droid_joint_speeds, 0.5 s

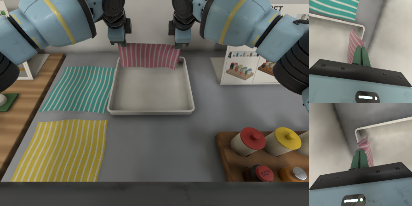R joints 116 12 -84 58 68 -77 -44, 719 -93 145, 41 -1 -91, -91 -2 -41, 2. L joints 116 17 -82 64 66 -79 -42, 714 124 156, 43 1 -90, 90 1 43, 2. Torso joints 393. Base. Head 0 55. Camera 191 0 486, 57 0 -82, 0 -100 0

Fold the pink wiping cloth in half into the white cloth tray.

[0.00, -0.23, 0.05, -0.56, 0.03, 0.13, -0.32, 0.97, 0.00, -0.23, 0.03, -0.51, 0.02, 0.11, -0.28, 0.97, 0.000, 0.000, 0.000, 0.000, 0.00, 0.00]
